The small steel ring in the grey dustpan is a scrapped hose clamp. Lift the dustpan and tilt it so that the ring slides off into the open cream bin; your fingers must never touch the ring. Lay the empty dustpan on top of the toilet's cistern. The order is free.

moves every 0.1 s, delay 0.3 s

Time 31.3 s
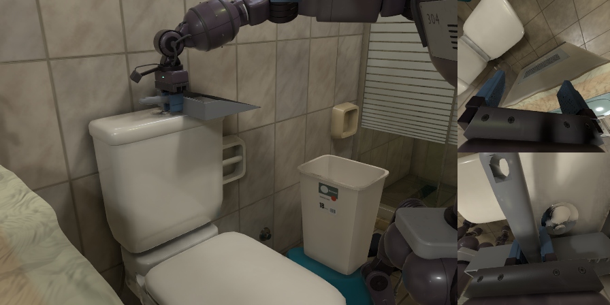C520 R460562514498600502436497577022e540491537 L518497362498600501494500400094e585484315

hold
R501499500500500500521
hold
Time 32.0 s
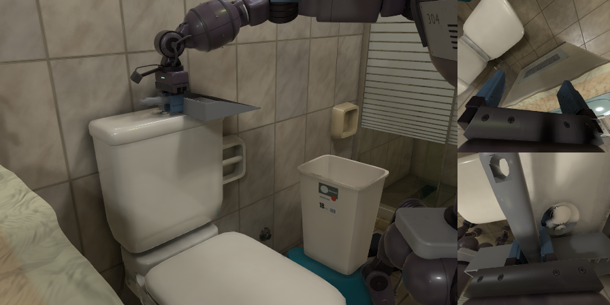C520 R460561514498600502436497577033e540491537 L518497361498600501494500400094e585484315

R500499500
R499498500
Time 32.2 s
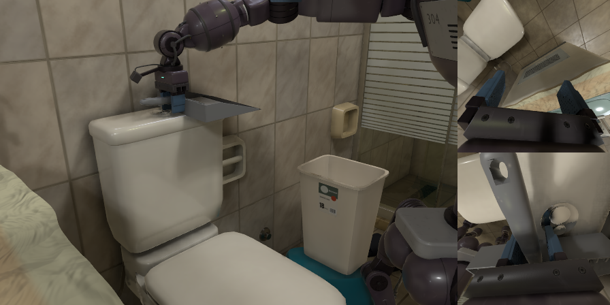C520 R460561514498600502436497577043e540491536 L518497361498600501494500400094e585484315

R499492499
R499484498500500500540
R500470496500500500540
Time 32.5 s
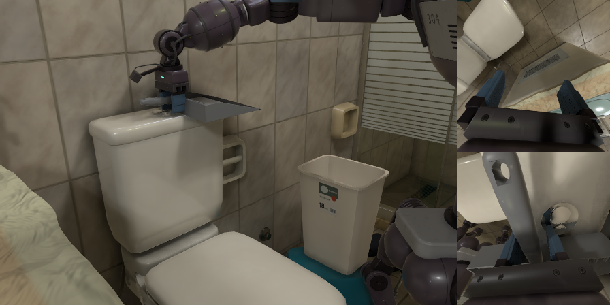C520 R460561514498600502436497577043e540491536 L518497362498600501494500400094e585484315

R503460494500500500540
R511458488500500500540e505465509
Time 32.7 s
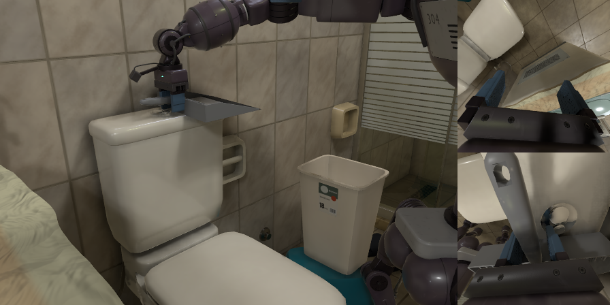C520 R460559513498600502436497577043e540490536 L518497361498600501494500400094e585484315

R519465482500499500539e506465510
R523476477
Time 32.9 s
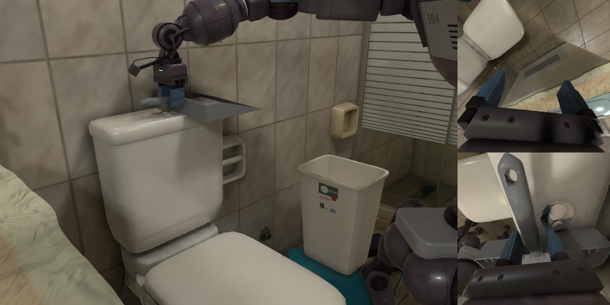C520 R460552512498600502436497577048e541484537 L518497361498600501494500400094e585484315

R524485475
R520493479
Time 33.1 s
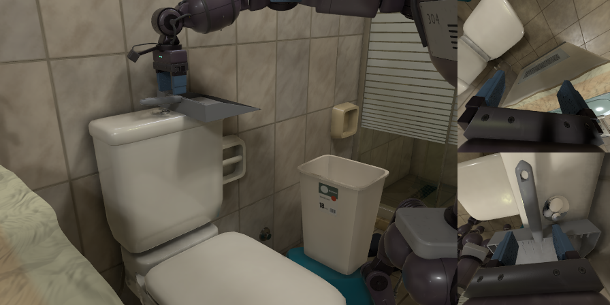C520 R463544509498600502436497577077e542477539 L519497362498600501494500400094e585484315

R513496487
R506498494
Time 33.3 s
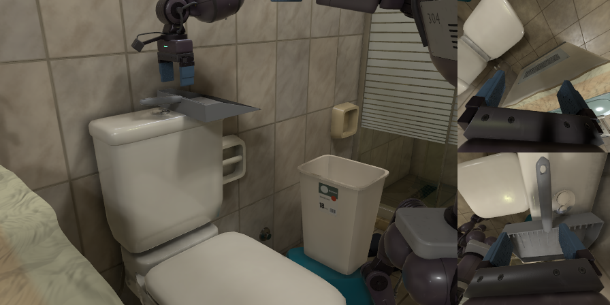C520 R469539503498600502435497576083e543472541 L519497361498600501494500400094e585484316

hold
hold
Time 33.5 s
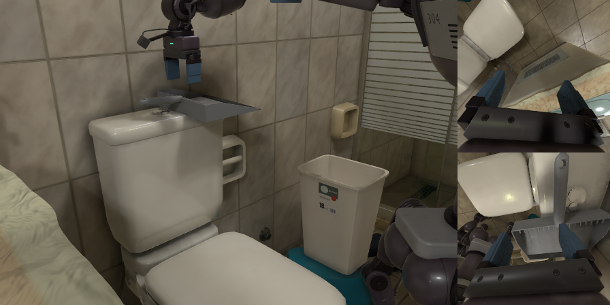C520 R471538500498600502435497576094e544470542 L518497361498600501494501400094e585484316

hold
hold
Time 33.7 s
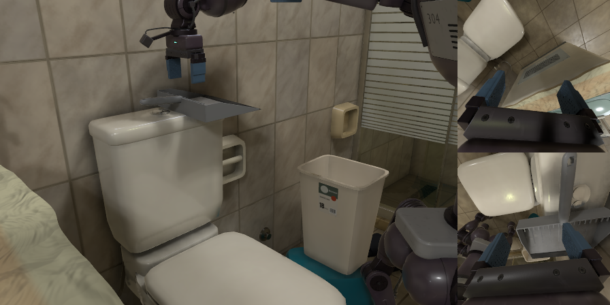C520 R472538499498600502435497576094e544470542 L519497361498600501494500400094e585484316

hold
hold
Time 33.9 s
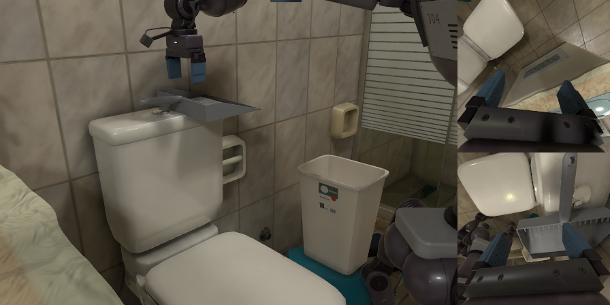C520 R472538499498600502435497576094e544470542 L518497361498600501494500400094e585484315

hold
hold
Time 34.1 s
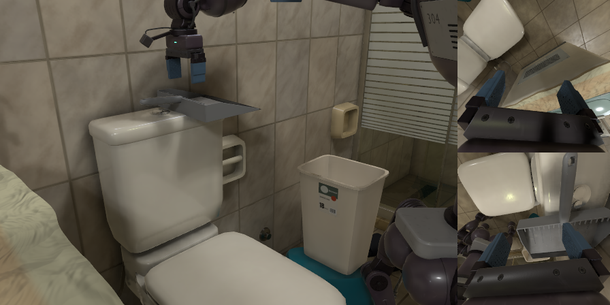C520 R472538499498600502435497576094e544470542 L519497361498600501494500400094e585484316

hold
hold
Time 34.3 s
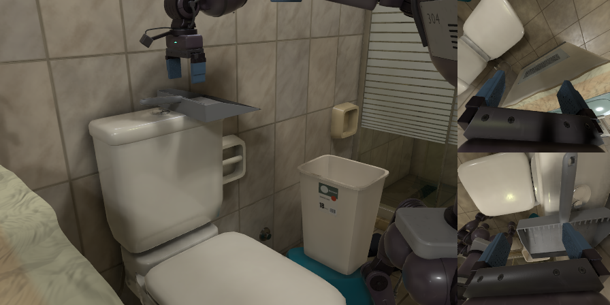C520 R472538499498600502435498576094e544470541 L518497361498600501494500400094e585484315

hold
hold
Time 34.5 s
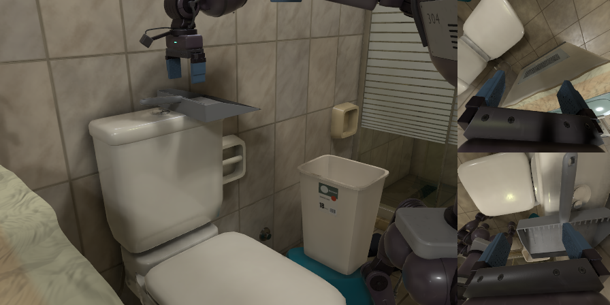C520 R472538499498600502435498576094e544470541 L518497361498600501494500400094e585484315

done
